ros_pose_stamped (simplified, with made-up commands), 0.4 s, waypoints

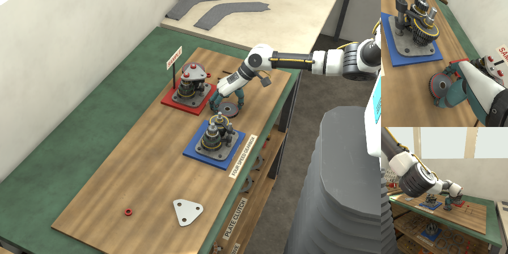R 405 -441 26, 1 1 -100, 90 44 2, 71, tips 15 3 125, 24 90 125, 6 90 125, -10 40 64, -21 39 58. Camera 295 714 1074, 15 -70 -70, -98 -21 1
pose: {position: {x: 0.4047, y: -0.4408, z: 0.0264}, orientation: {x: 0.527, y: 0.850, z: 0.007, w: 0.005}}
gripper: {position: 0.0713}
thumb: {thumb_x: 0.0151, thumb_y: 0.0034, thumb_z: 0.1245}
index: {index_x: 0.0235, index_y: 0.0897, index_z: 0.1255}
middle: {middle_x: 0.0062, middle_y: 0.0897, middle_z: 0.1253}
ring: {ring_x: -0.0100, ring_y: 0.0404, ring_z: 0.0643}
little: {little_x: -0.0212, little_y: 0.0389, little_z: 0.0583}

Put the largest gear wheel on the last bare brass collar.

pose: {position: {x: 0.4054, y: -0.4399, z: 0.0336}, orientation: {x: 0.529, y: 0.848, z: 0.004, w: 0.006}}
gripper: {position: 0.0563}
thumb: {thumb_x: 0.0161, thumb_y: 0.0274, thumb_z: 0.1225}
index: {index_x: 0.0225, index_y: 0.0787, index_z: 0.1255}
middle: {middle_x: 0.0061, middle_y: 0.0787, middle_z: 0.1243}
ring: {ring_x: -0.0099, ring_y: 0.0401, ring_z: 0.0596}
little: {little_x: -0.0201, little_y: 0.0398, little_z: 0.0546}
